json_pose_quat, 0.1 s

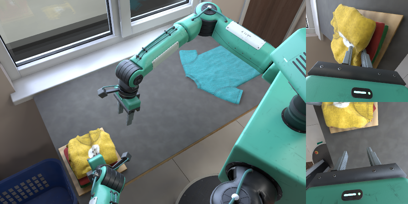R 547 108 160, 5 17 -98, 94 -33 -1, 55. L 535 294 70, 67 -24 -71, -67 23 -71, 24. Base. Camera 133 499 921, 37 -52 -77, -80 -60 2
{"right": {"position": [0.547, 0.108, 0.160], "rotation": [0.054, -0.813, -0.576, -0.071], "gripper": 0.055}, "left": {"position": [0.535, 0.294, 0.070], "rotation": [0.221, -0.534, 0.754, -0.313], "gripper": 0.024}, "base": [0.000, 0.000, 0.000]}

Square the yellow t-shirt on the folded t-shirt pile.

{"left": {"position": [0.529, 0.297, 0.070]}}
